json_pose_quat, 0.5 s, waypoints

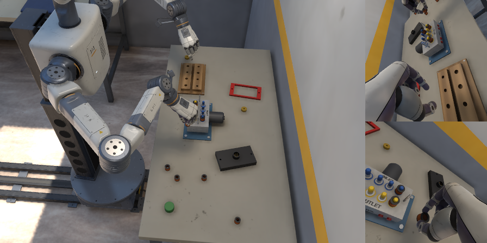R 510 -111 120, 0 1 -100, 100 -4 0, 7, tips 15 31 124, 16 62 125, 7 44 65, -10 41 58, -21 40 52. L 458 271 150, 24 11 -97, -42 91 0, 14, tips 15 -26 124, 15 -67 126, 6 -43 74, -10 -41 66, -21 -39 59. Base. Camera 628 -946 1144, -11 63 -77, 99 17 0
{"right": {"position": [0.510, -0.111, 0.120], "rotation": [0.001, -0.722, -0.692, -0.004], "gripper": 0.007, "thumb": [0.015, 0.031, 0.124], "index": [0.016, 0.062, 0.125], "middle": [0.007, 0.044, 0.065], "ring": [-0.010, 0.041, 0.058], "little": [-0.021, 0.040, 0.052]}, "left": {"position": [0.458, 0.271, 0.150], "rotation": [0.128, -0.215, 0.968, 0.030], "gripper": 0.014, "thumb": [0.015, -0.026, 0.124], "index": [0.015, -0.067, 0.126], "middle": [0.006, -0.043, 0.074], "ring": [-0.010, -0.041, 0.066], "little": [-0.021, -0.039, 0.059]}, "base": [0.000, 0.000, 0.000]}

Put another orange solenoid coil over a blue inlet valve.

{"right": {"position": [0.558, -0.023, 0.150], "rotation": [0.001, -0.810, -0.586, -0.001], "gripper": 0.000, "thumb": [0.016, 0.041, 0.121], "index": [0.018, 0.052, 0.122], "middle": [0.007, 0.045, 0.062], "ring": [-0.010, 0.043, 0.056], "little": [-0.022, 0.042, 0.051]}, "left": {"rotation": [0.128, -0.215, 0.968, 0.029], "index": [0.016, -0.067, 0.125]}}
